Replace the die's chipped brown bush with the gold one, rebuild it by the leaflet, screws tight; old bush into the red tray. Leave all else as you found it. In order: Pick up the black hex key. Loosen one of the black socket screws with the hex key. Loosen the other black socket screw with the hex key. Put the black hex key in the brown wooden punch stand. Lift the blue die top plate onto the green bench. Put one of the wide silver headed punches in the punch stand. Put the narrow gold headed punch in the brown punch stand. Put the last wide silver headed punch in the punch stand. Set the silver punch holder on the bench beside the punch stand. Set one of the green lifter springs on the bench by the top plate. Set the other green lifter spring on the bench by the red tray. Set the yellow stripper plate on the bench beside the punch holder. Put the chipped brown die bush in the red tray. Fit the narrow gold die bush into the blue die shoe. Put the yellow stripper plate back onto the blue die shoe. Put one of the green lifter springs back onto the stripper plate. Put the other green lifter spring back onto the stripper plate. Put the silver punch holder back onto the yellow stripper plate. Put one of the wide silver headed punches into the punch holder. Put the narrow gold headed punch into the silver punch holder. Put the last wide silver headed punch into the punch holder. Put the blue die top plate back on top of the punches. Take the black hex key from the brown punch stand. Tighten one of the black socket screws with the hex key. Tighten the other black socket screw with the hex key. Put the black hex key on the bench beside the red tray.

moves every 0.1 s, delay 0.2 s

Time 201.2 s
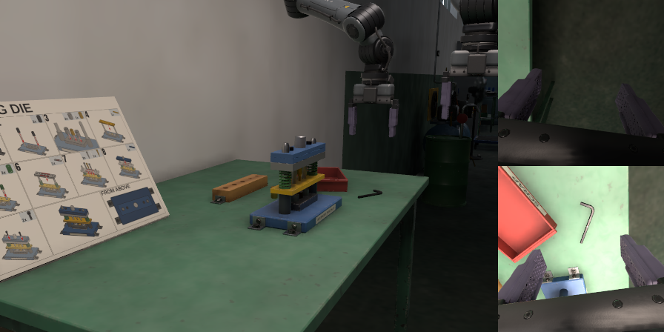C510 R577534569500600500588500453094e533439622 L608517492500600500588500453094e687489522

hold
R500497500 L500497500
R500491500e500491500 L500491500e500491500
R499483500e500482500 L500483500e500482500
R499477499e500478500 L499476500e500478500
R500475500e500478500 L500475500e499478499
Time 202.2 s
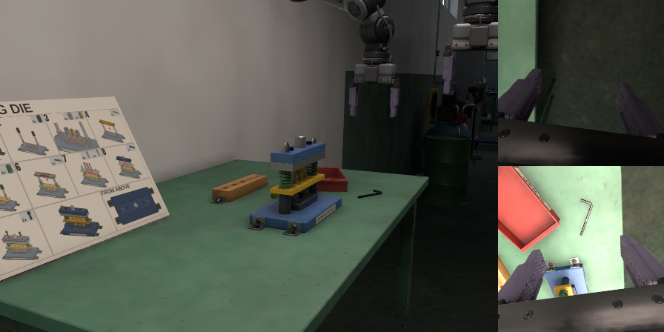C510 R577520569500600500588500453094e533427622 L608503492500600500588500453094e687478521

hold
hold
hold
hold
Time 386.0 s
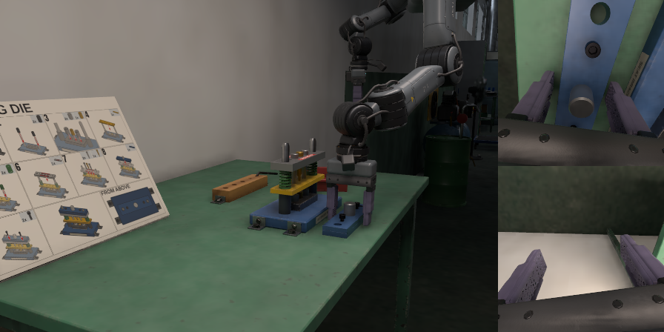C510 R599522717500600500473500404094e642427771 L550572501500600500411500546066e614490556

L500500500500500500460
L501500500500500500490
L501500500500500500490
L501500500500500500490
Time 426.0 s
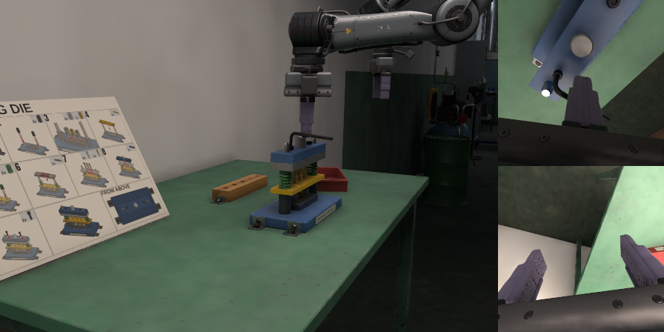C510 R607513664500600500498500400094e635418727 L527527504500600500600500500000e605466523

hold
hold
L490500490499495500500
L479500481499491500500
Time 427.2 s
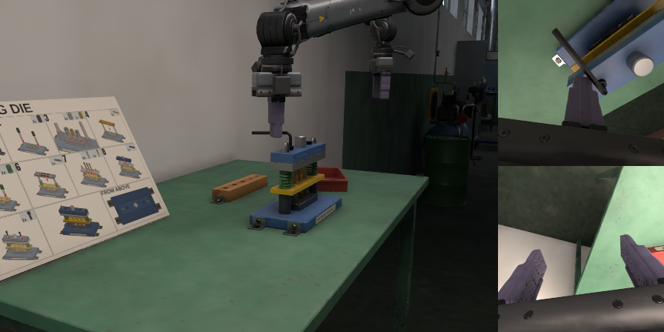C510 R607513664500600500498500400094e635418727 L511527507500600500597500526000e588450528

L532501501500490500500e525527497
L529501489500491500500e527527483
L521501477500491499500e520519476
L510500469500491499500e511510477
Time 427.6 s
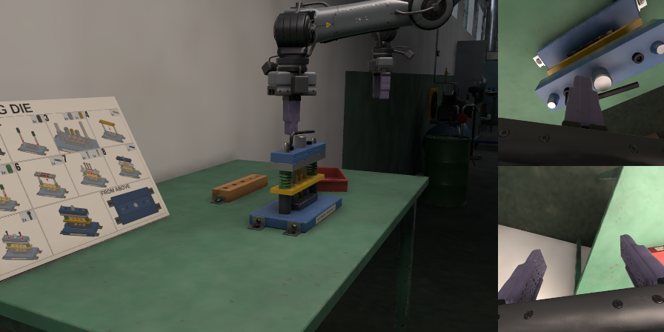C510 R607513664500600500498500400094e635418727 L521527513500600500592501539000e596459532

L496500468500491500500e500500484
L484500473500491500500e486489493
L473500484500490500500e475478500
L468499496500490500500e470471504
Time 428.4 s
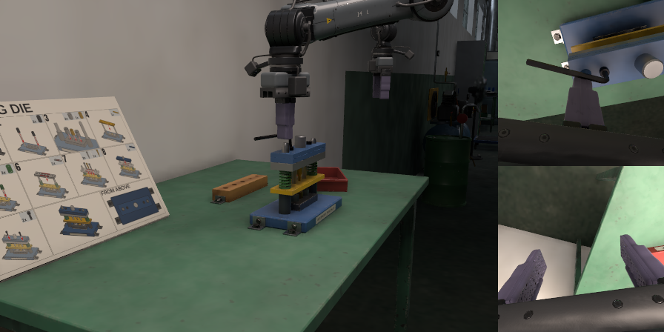C510 R607513664500600500498500400094e635418727 L513527499501600500577500564000e590452525

L516501526500491500500
L526500518500490500500
L533501507500490500500e526527502
L536501496500491500500e530530487
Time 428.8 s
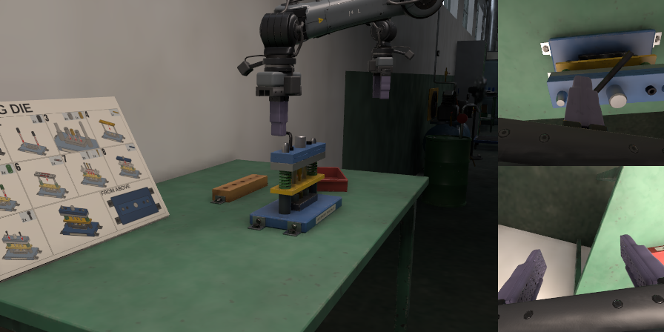C510 R607513664500600500498500400094e635419727 L513527512500600500567500574000e590452532

L534501486500494499500e530528472
L528501480e528522465
L520502476500499499500e521515471
L512504474e514509482
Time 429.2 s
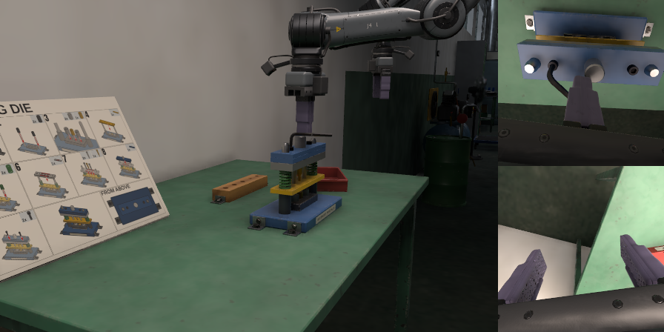C510 R607513664500600500498500400094e635418727 L528527512499600500557500582000e602464527

L504504475e507505490
L499502477e502501494
L498502479e499500496
L498502482e498499497
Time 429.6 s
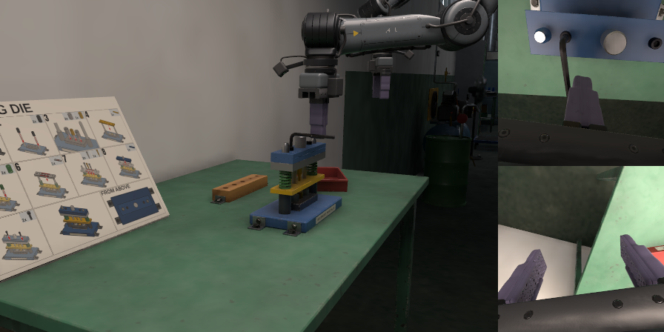C510 R607513665500600500497500400094e635418727 L532528503500600501557499582000e609469520

L499501485
L500501487498500500500
L501501488
hold
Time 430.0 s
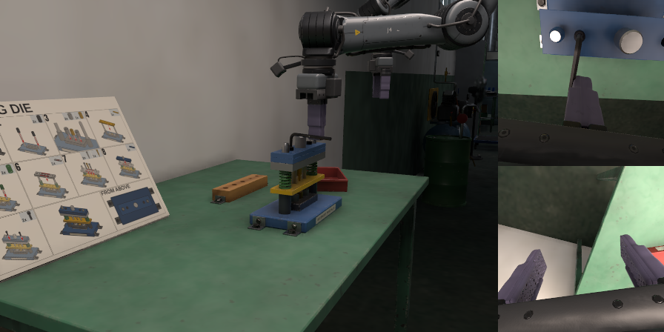C510 R607513665500600500498500400094e635418727 L531528500500600502557498582000e608468519

L502501489
L504500493
L506497497497499500522
L504486499498499500500e510504483
L497475502500498501500e506501478
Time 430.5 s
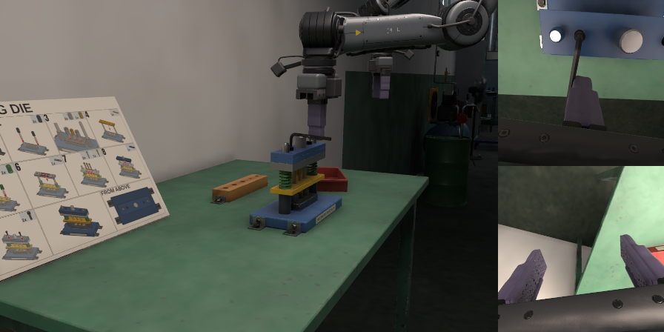C510 R607513665500600500498500400094e635418727 L531528500500600502557499582000e609469519

L484477506501497502500e491494492
L473486510502496502500e478488512
L472502512502496502500
L479516508501496502500
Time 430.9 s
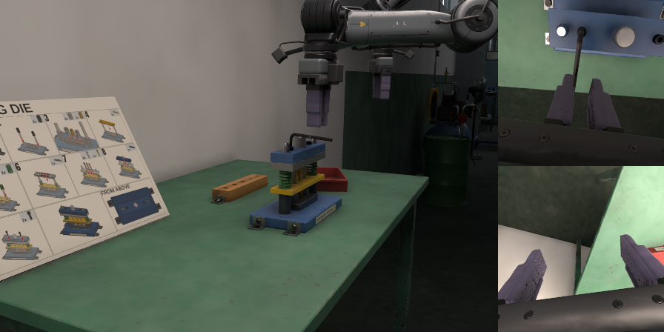C510 R607514664500600500498500400094e635419727 L530520500498600500555501584022e610469513

L490523505501498502500
L497521501
L501513499
hold
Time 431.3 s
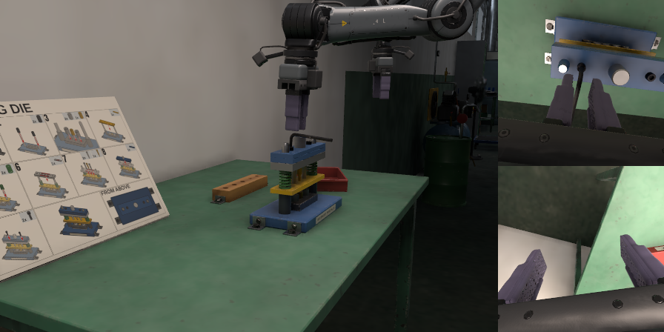C510 R607513664500600500498500400094e635418727 L520525505495600503550500586022e602464525

hold
L500500500500500500478
hold
hold
hold
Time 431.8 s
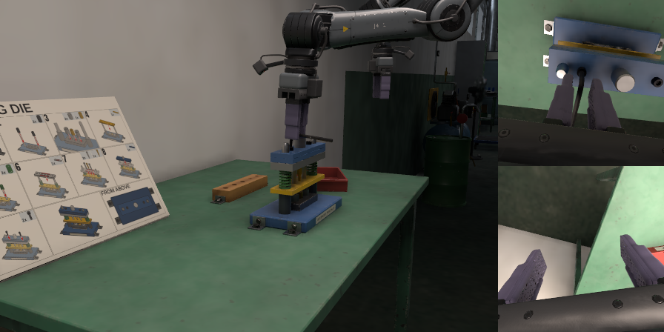C510 R607513664500600500498500400094e635418727 L520528505495600503550500586022e602464527

hold
hold
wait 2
Le504503498
Le509507494
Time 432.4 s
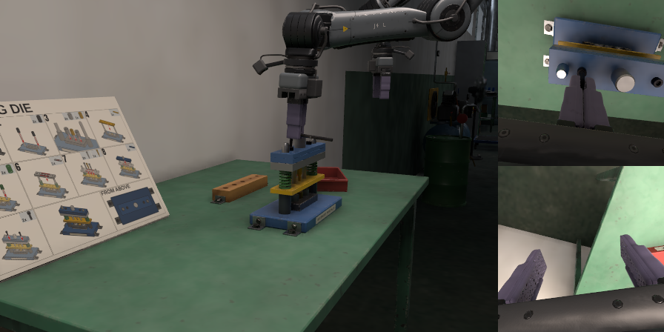C510 R607513664500600500498500400094e635418727 L520528505495600503550500586005e602464527

Le512509493
Le512509493
Le512508493
Le511507494
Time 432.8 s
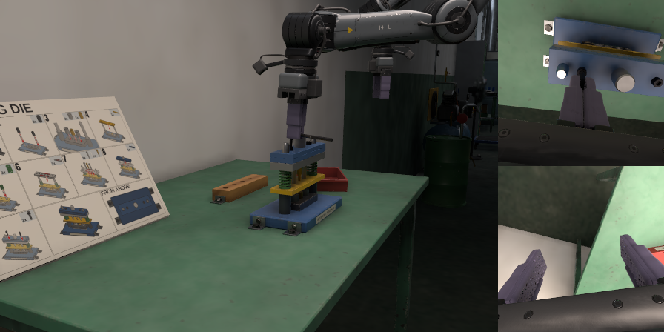C510 R607513664500600500498500400094e635418727 L520528505495600503550500586005e605466525

Le509506495
hold
Le507504496
hold
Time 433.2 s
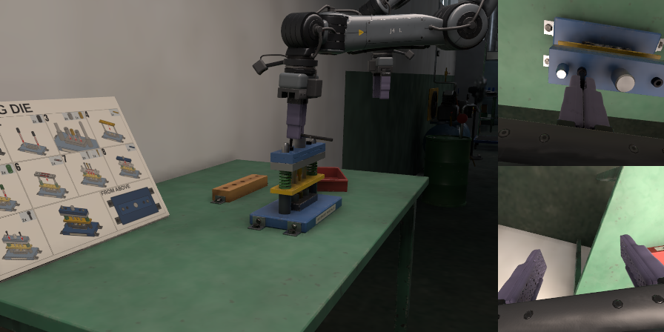C510 R607513664500600500498500400094e635418727 L520528505495600503550500586005e609469522

Le505503496
hold
Le502501495
L500495501
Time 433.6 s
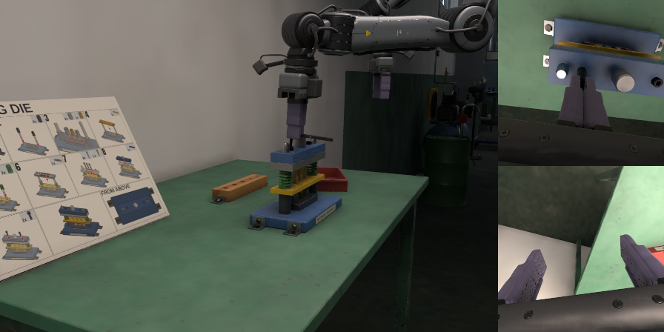C510 R607513664500600500498500400094e635418727 L520528505495600503550500586005e612471520

L501485501500502500500
L503480509500508500500
L507484524499518500500
L514492537498526500500
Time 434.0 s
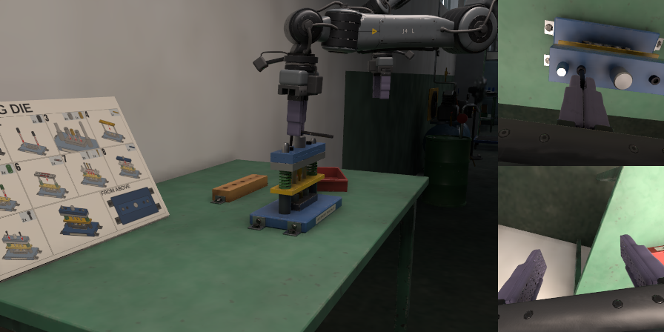C510 R607513664500600500498500400094e635418727 L521525505495600503551500586005e613471519

L521498544499530501500
L527502544499531501500
L531505543499531500500
L534507540499530500500
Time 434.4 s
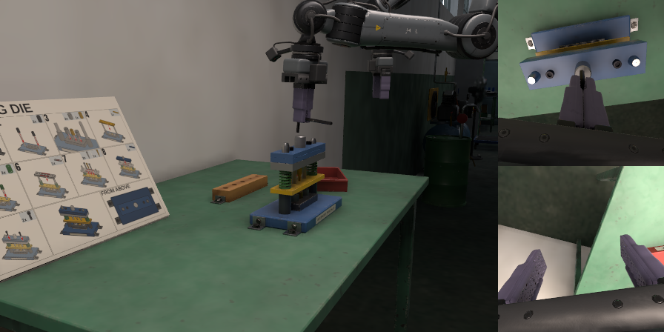C510 R607513664500600500498500400094e635419727 L526520519495600503578503562005e619474525

L536509537499528501500e532509515
L539512535499526500500
L540514532499525500500
L540516530499524500500
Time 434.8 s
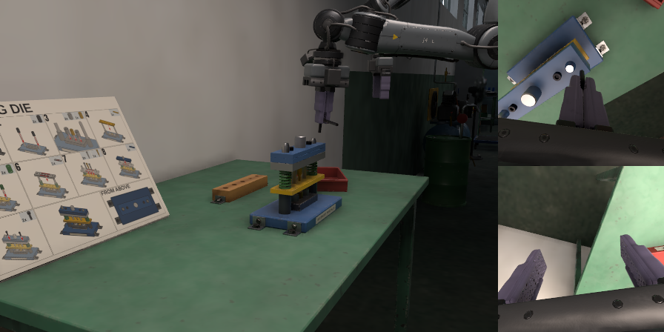C510 R607513664500600500498500400094e635419727 L541523537494600503598505521005e633479532

L540519528499524500500
L540522526503523501500
L539525526510522501500
L537528525515522502500
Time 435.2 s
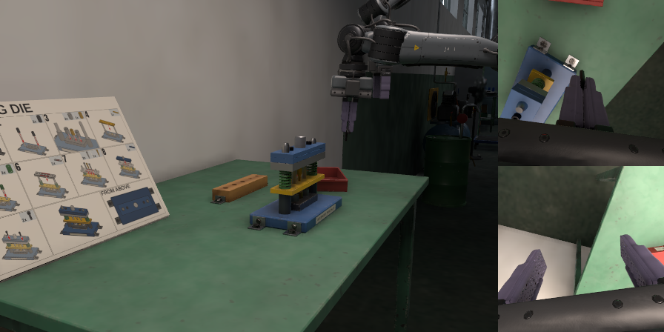C510 R607513664500600500498500400094e635419727 L559530551495600502598505483005e648482532

L533531523516522504500e526495520
L528534519516521505500e513497507
L522535515516520505500e504500495
L517537513517520507500
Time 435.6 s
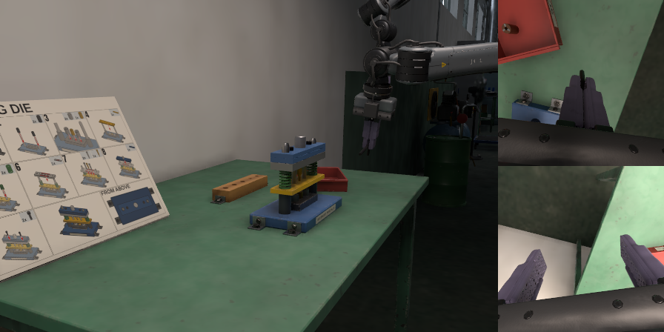C510 R607513664500600500498500400094e635419727 L575542562495597523587516453005e663481539

L512541510518521509500
L507538505515517509500
L502529501509510506500
L500520500504504503500
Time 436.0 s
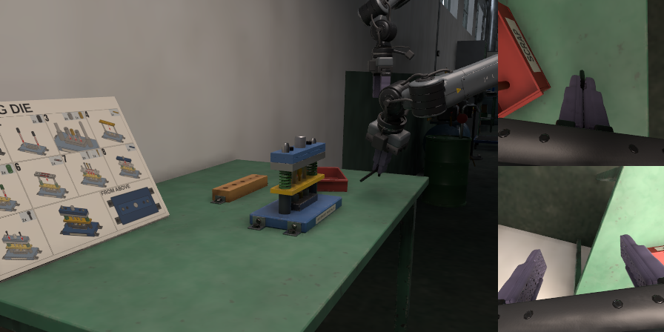C510 R607513664500600500498500400094e635418727 L583559568496587548566539435005e662481533

L499510500
L499503499500500500510
L500501499500500499509
hold
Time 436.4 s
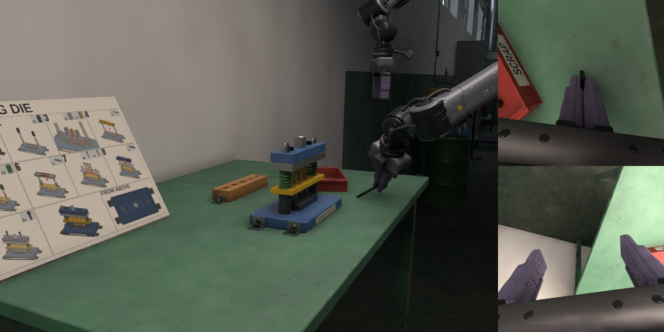C510 R607513664500600500498500400094e635418727 L584568569496583556557548433005e658482529

hold
L500501500
hold
hold
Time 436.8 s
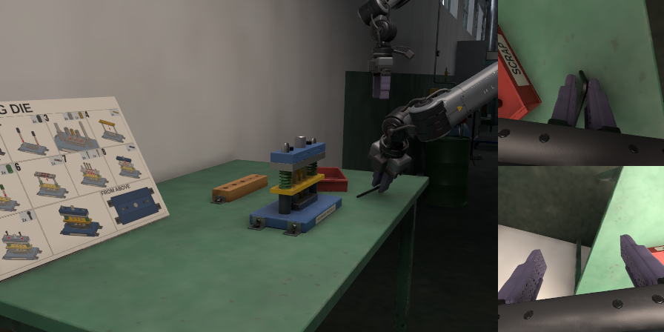C510 R607513664500600500498500400094e635418727 L584569569496583556557548433015e658482528

hold
L504499495500500500504
L508498491
L509492490
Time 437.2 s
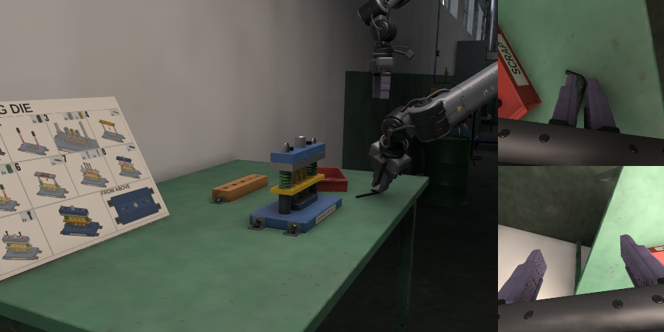C510 R607513664500600500498500400094e635418727 L584569569497583556557548433014e657482528

L506484492499500500500
L504476493497501500500
L502471495495502500540
L499474497490502500540
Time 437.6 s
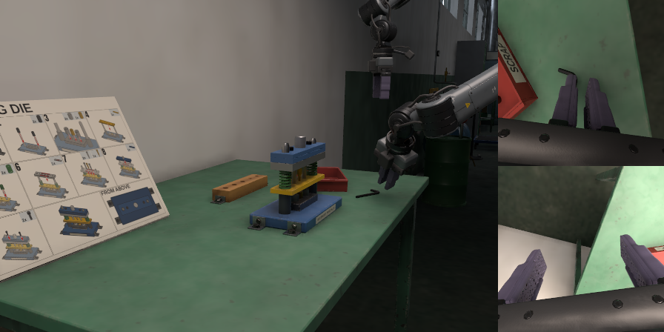C510 R607513664500600500498500400094e635418727 L587565565496583556557548433014e662482528

L495480499486503500533
L493484500484503500500
L492486500483503500500
L493487500484503499500
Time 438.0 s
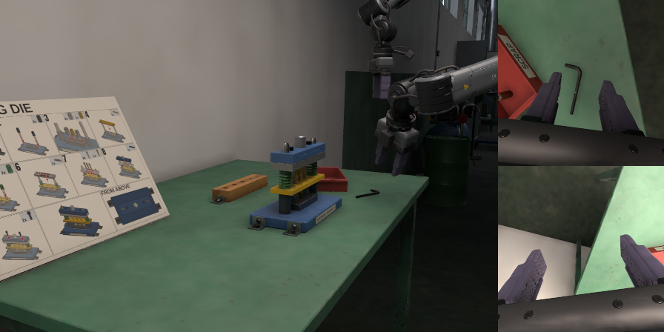C510 R607513664500600500498500400094e635418727 L587554563498590543554537425056e665481530

L493488500486502499500
L495492500491501500500
hold
hold
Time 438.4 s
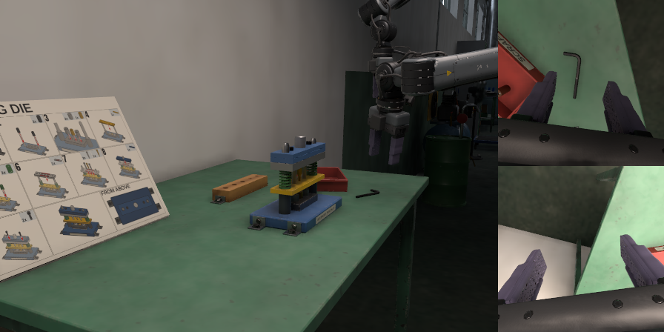C510 R607513664500600500498500400094e635418727 L584548563500598521552518416060e662482530

hold
hold
hold
hold
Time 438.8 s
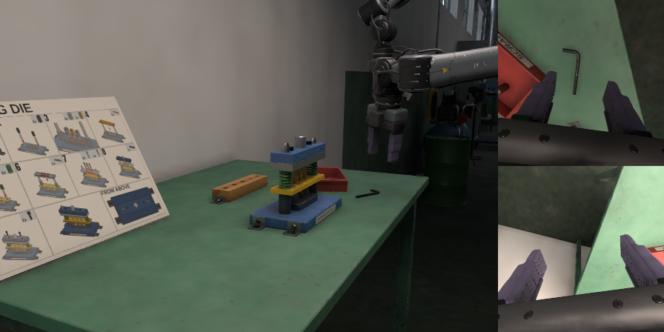C510 R607513664500600500498500400094e635418727 L583547563500598518551516416060e662482529

hold
hold
hold
hold
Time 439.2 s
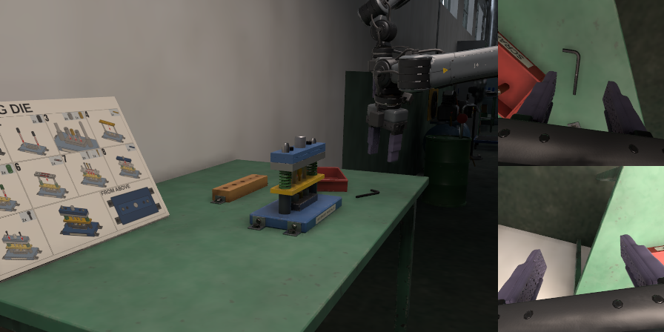C510 R607513664500600500498500400094e635418727 L583547563500598518551516416060e662482529

hold
